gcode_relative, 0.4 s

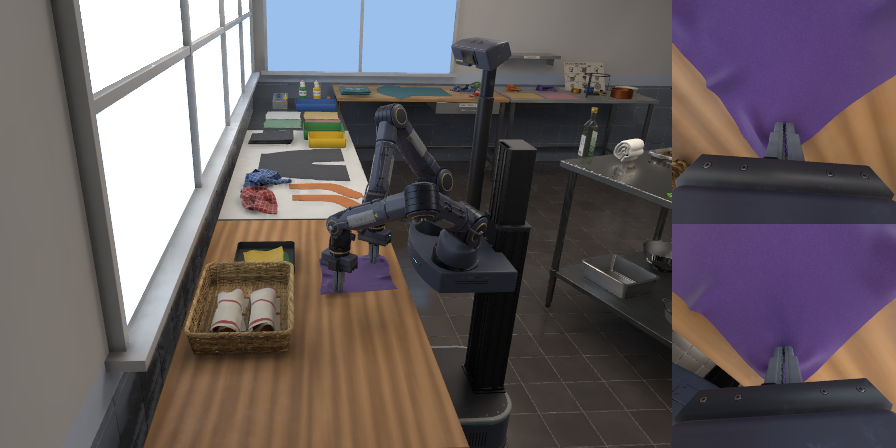R 327 43 13, 0 1 -100, 81 -59 0, 3. L 467 233 13, 0 0 -100, -81 59 0, 3. Base. Camera 616 1813 905, -8 -92 -39, -100 8 2

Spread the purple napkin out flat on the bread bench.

T1 G91 G1 X-15.6 Y-20.1 Z0.0 A0.0 B0.0 C0.0 S6.4
T2 G91 G1 X0.0 Y0.0 Z0.0 A0.0 B0.0 C0.0 S6.7
